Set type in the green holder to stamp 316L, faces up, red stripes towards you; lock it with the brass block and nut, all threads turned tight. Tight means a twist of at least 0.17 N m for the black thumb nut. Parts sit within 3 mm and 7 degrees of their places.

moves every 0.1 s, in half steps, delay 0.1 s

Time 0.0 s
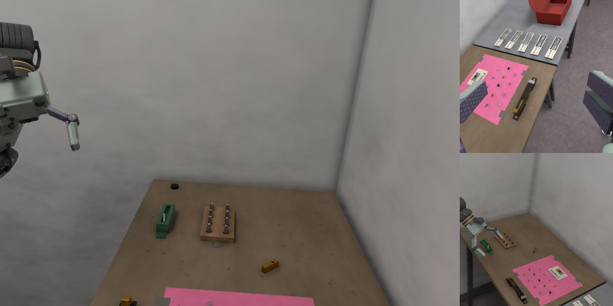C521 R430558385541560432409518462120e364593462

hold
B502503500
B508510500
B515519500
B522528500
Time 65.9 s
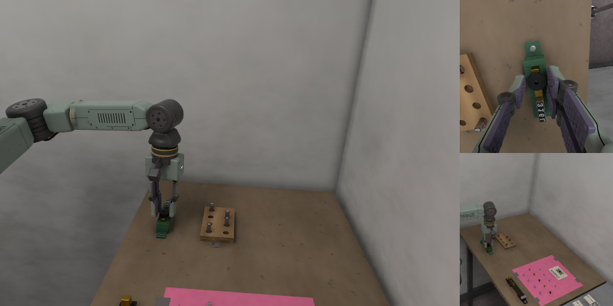C521 R468622466500600500400500506029e381575483

R500498500500376500500
R500500500500376500500
R500500500500376498500
R500500500500378498500
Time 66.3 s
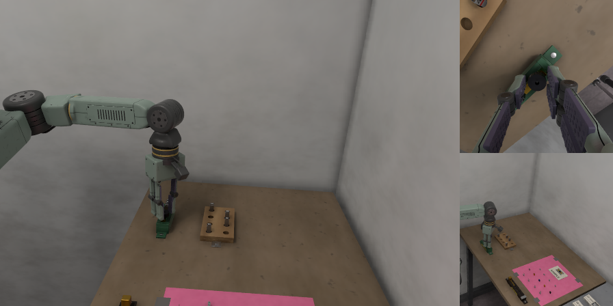C521 R468622466500600500433500426029e380570482

R500498500500376500500
R500500500500374500500
R500500500500374500500
R498500500500376500500
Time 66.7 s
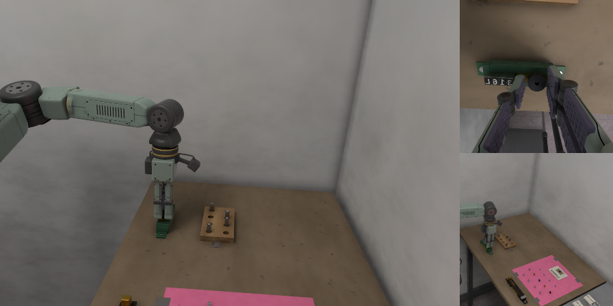C521 R468622466500600500514500401029e379563480

R500500500500376500500e498494498
R500500500500374500500
R500500500500374498500e498502500
R500498500500378500500e498504502
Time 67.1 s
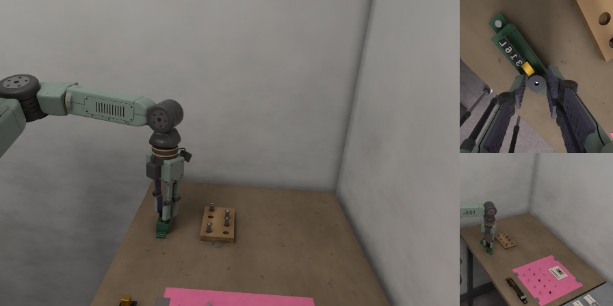C521 R468623466500600500586500449029e379560479

R500500498500374500500e500502500
R500500500500382500500e502508502
R500500500500426500500
R500500500500470500500
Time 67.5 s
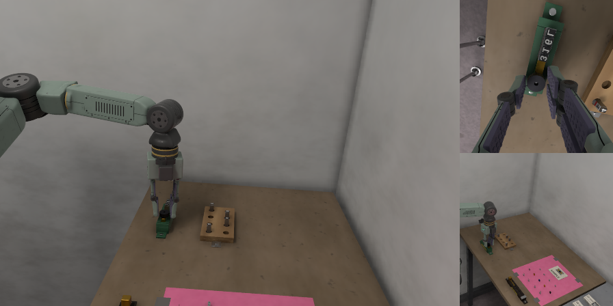C521 R468622466500600500592500539029e379561479

hold
R500500500500500500500
R500500500500500500471
hold
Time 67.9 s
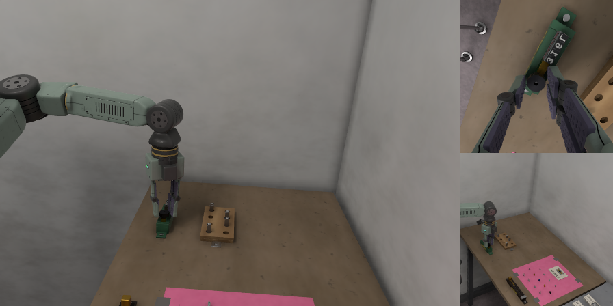C521 R468622466500600500590500544029e379561479

hold
hold
hold
hold
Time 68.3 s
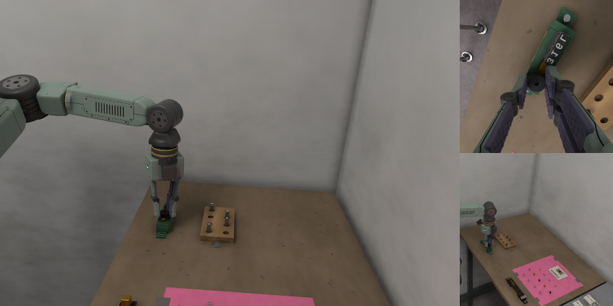C521 R468622466500600500590500544023e379561479

R500500500500508500500
R500500500500550500500e502518506
R500500500500594500500
R500500500500618500500
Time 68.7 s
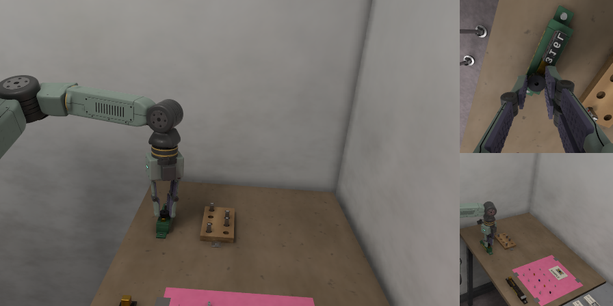C521 R468622466500600500595500532023e379562480

R500500500500622500500
R500500500500624500500
R500500500500626500500
R500500500500624500500e502536508
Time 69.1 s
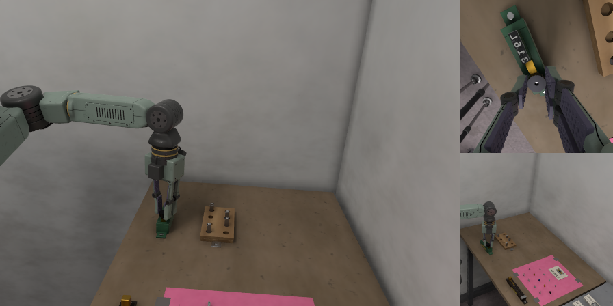C521 R468622466500600500586500449023e379568481

R500500500500624500500
R500500500500624502500
R500500500500622502500
R498500500500626500500e502506500
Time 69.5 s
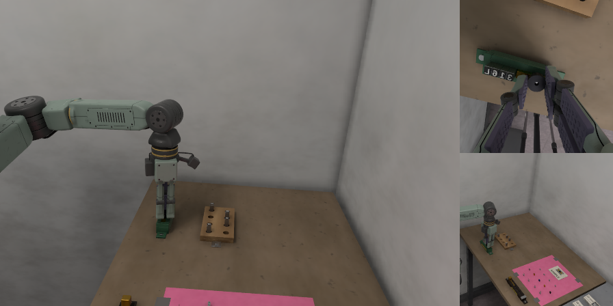C521 R468622466500600500504500400023e381575483

R498500500500624500500e496490498
R498500500500626500500
R498500502500624502500
R498500502500624502500e504502500
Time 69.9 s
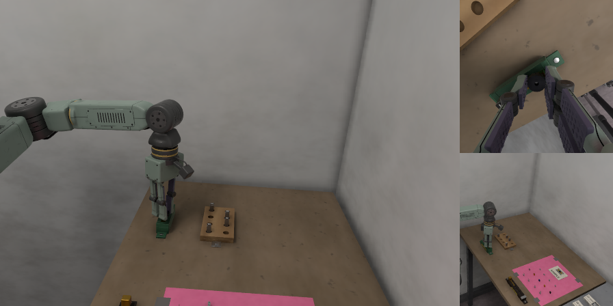C521 R468623465501600500433500426023e380575483

R500500502500624502500e498484498
R500500502500626500500
R500500502500616500510
R500500502502578500506
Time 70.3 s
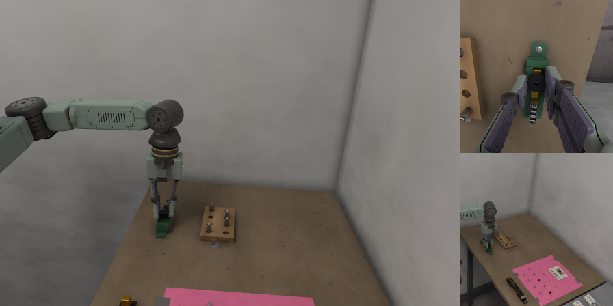C521 R468623465500600500400500503023e380575483

R500500500502532500500
hold
R500500500500492500500
R500500500500450500500
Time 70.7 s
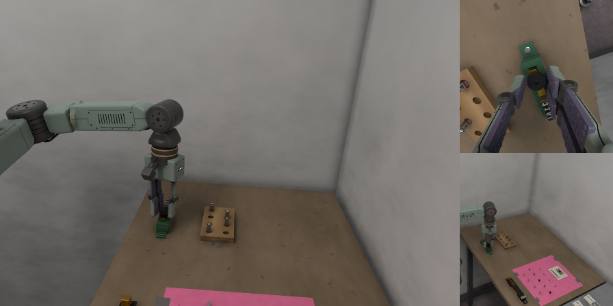C521 R468622466500600500407500537029e381577483

R500500500500406500500
R500500500500382500500
R500500500500376500500
R500500500500376500500
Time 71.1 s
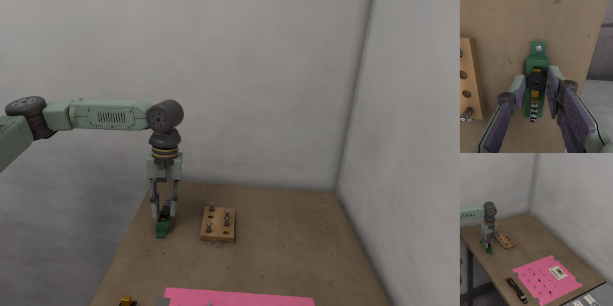C521 R468623466500600500404500473029e380572482

R500500502500374498500
R498500500500376498500
R498500500500374500500
R500500500500376500500
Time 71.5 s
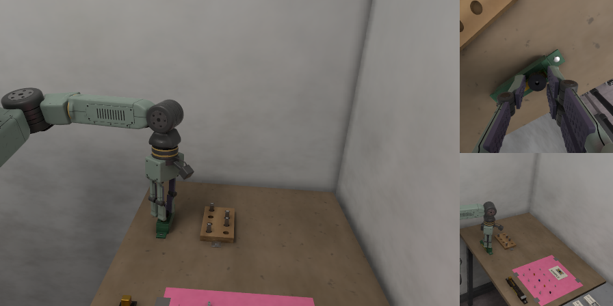C521 R468623466500600500460500408029e379566481

R502500500500374500500
R500500500500376498500
R500498500500374498500e496474492
R500498500500374500500e500494498
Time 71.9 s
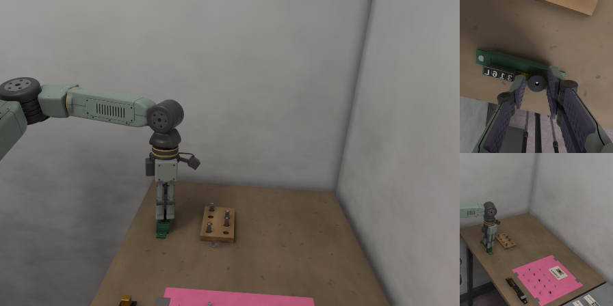C521 R468623466500600500545500411029e379560479

R500500500500374500500
R500502500500374500500e500506502
R498500500500376500500e498504502
R500500500500376500500e500494498
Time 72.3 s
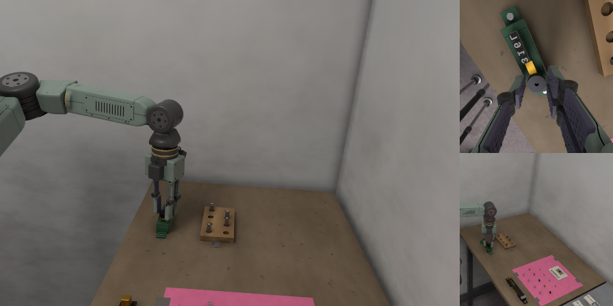C521 R468623466500600500595500468029e379560479

R500500500500382500500e500502500
R500500498500422500500
R500500500
R500498500500496500500
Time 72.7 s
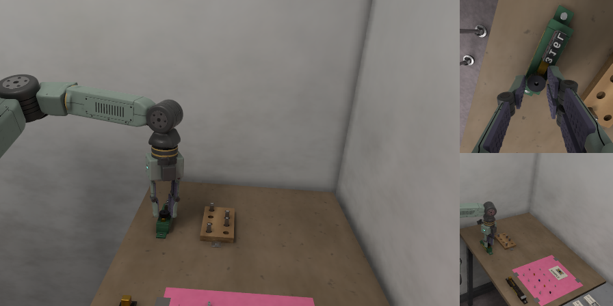C521 R468623466500600500591500542029e379561479

hold
hold
R500500500500500500471
hold
hold
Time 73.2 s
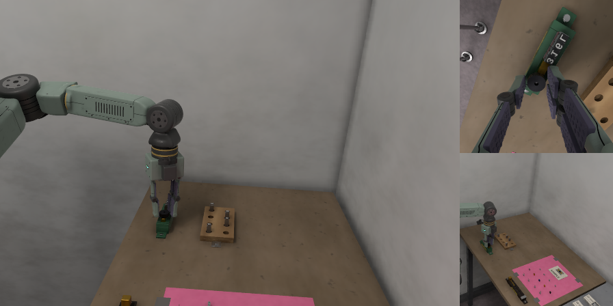C521 R468622466500600500590500544027e379560479

hold
hold
hold
R500500500500508500500
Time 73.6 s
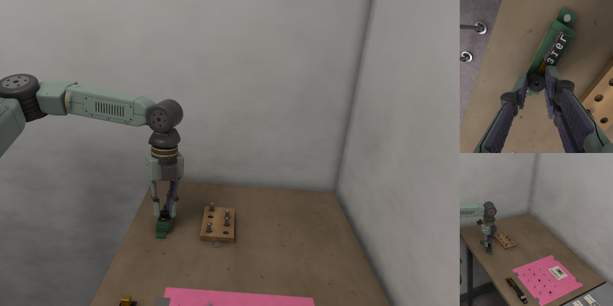C521 R468622466500600500590500544023e379560479

R500500500500550500500e500522508
R502500500500594500500
R500500500500618500500
R500500500500626500500
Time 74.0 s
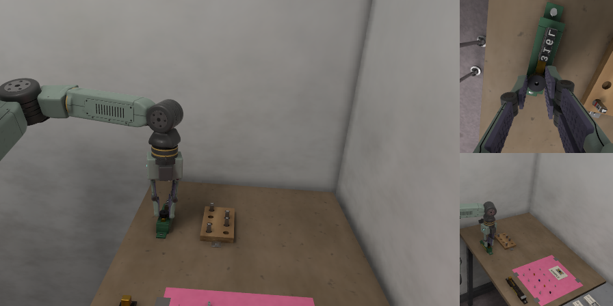C521 R468622466500600500599500513023e379564480

R500500500500624500500
R500500500500626500500
R500500500500626500500
R500500500500626500500
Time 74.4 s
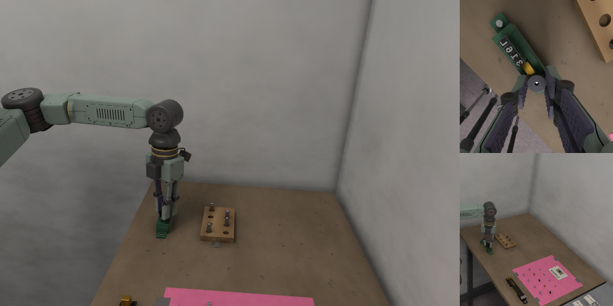C521 R468623466500600500573500432023e380569482

R500500500500624500500
R500500500500624502500
R500500500500624502500
R498500500500626500500e500502500
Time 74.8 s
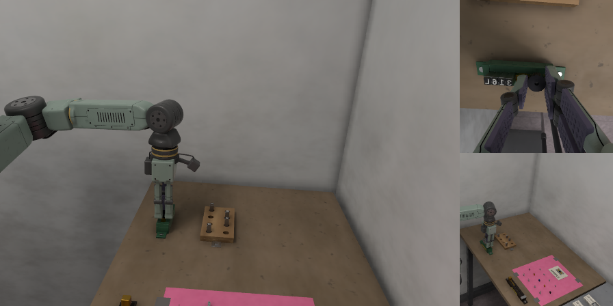C521 R468623466500600500494500400023e380574483

R498500500500626500500
R498500502500622500500
R500500502500624502500
R500500502500626502500e500486498
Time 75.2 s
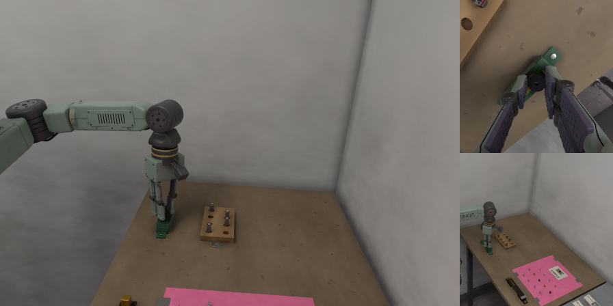C521 R468623465501600500413500451023e381578483

R500500502500624500500e496482498
R500500502500616500510
R500500502502576500506
hold
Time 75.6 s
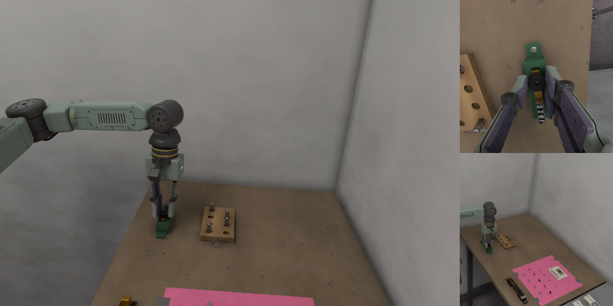C521 R468623465500600499403500524024e381576483

R500500498500506500500
R500500500500492500500
R500500500500450500500
R500500500500406500500
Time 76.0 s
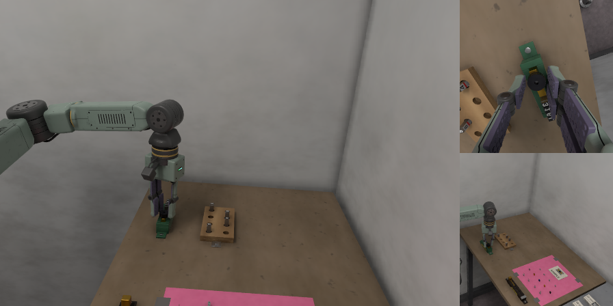C521 R468623466500600500407500536029e381576483

R500500500500382500500
R500500502500378500500
R498500500500374500500
R500500500500374498500
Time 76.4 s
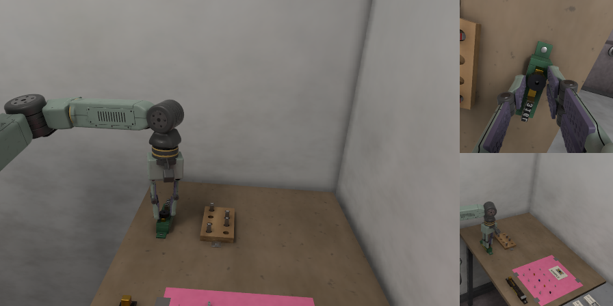C521 R468623466500600500407500463029e380572482

R500500500500374500500
R500500500500376500500
R500500500500378500500
R498500500500376500500
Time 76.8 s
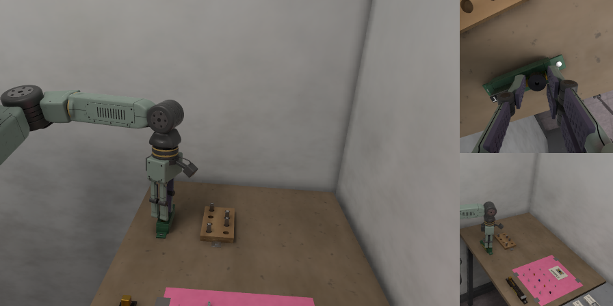C521 R468623466500600500471500404029e380566481

R500500500500376498500
R500500500500374500500e498478492
R500500500500374500500e500492496
R500500500500378500500
